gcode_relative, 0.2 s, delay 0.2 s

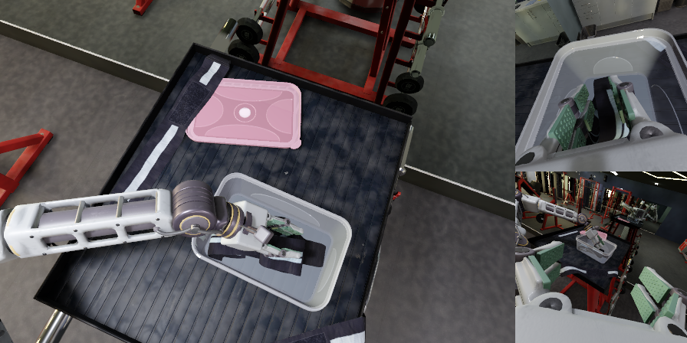R 304 -62 1534, 35 89 -29, 92 -38 -4, 112. L 521 434 1275, 65 -42 -64, -54 -84 0, 36. Camera 402 356 1956, 17 34 -93, 92 -39 2

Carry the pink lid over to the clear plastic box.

T2 G91 G1 X0.1 Y0.0 Z19.1
